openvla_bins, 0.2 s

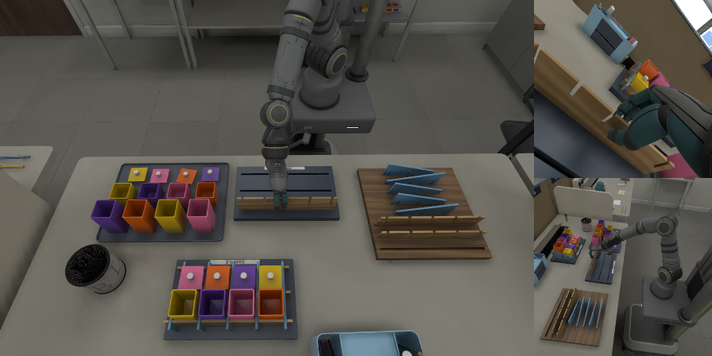R 34 57 715, 4 67 74, -4 74 -67, 14, tips 13 26 104, 20 52 105, 5 52 105. Base. Camera 694, -1 -55 -83

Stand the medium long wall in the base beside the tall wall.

128 128 128 128 128 128 53 128 130 129 128 128 128 128 128 128 128 128 128
